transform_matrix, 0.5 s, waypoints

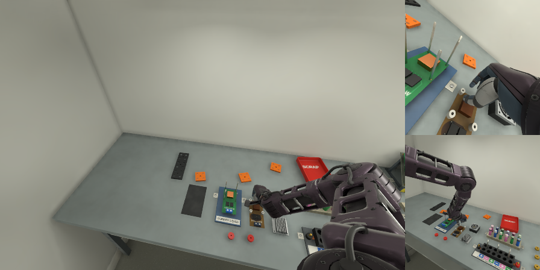R 392 -404 36, 12 4 -99, 82 -57 7, 11, tips 12 23 104, 13 56 105, 5 37 62, -8 34 56, -18 33 50. Base. Camera 127 -38 758, 69 -30 -66, -41 -91 0
matrix: 0.558 0.822 0.118 0.392 0.824 -0.565 0.042 -0.404 0.101 0.074 -0.992 0.036; gripper: 0.011; thumb: 0.012 0.023 0.104; index: 0.013 0.056 0.105; middle: 0.005 0.037 0.062; ring: -0.008 0.034 0.056; little: -0.018 0.033 0.050
base: 0.000 0.000 0.000

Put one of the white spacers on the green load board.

matrix: 0.558 0.822 0.118 0.399 0.824 -0.565 0.042 -0.399 0.101 0.074 -0.992 0.017; thumb: 0.013 0.023 0.104; middle: 0.006 0.036 0.063; little: -0.018 0.033 0.051
